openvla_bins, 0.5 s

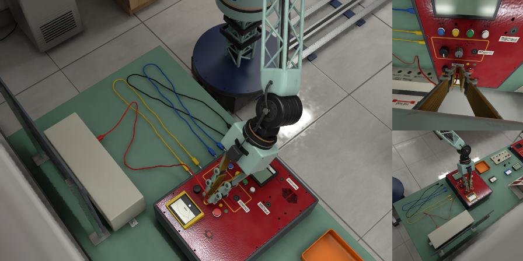R 48 178 1304, -45 68 58, 56 72 -41, 12. Base. Camera 1356, 1 -50 -87

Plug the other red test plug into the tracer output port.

128 131 133 128 128 128 0 128 128 128
